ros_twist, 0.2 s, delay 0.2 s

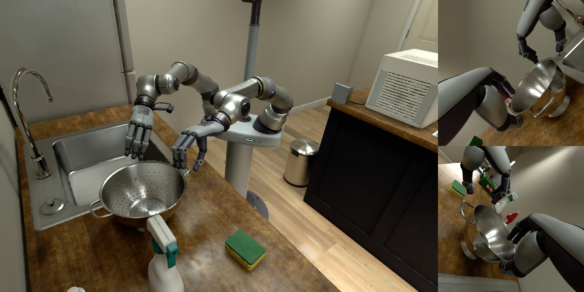R 826 -147 1070, 52 -5 -85, 75 51 42, 51, tips 17 17 137, 25 84 138, 5 85 138, -15 86 134. L 831 22 1076, 59 -4 -80, -67 52 -52, 51, tips 17 -17 137, 26 -85 138, 6 -85 138, -15 -85 134. Camera 1387 289 1547, -80 -25 -55, -32 94 5

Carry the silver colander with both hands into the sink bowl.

right_twist: {linear: {x: 0.024, y: -0.006, z: -0.084}, angular: {x: 0.06, y: -0.06, z: 0.00}}
right_gripper: {position: 0.038}
right_thumb: {thumb_x: 0.000, thumb_y: 0.008, thumb_z: 0.000}
right_index: {index_x: -0.001, index_y: -0.014, index_z: 0.000}
right_middle: {middle_x: 0.000, middle_y: -0.015, middle_z: 0.000}
right_ring: {ring_x: 0.001, ring_y: -0.020, ring_z: 0.000}
left_twist: {linear: {x: 0.029, y: -0.008, z: -0.080}, angular: {x: -0.02, y: -0.09, z: -0.12}}
left_gripper: {position: 0.038}
left_thumb: {thumb_x: 0.000, thumb_y: -0.008, thumb_z: 0.000}
left_index: {index_x: -0.006, index_y: 0.014, index_z: 0.000}
left_middle: {middle_x: 0.000, middle_y: 0.015, middle_z: 0.000}
left_ring: {ring_x: 0.001, ring_y: 0.013, ring_z: 0.000}
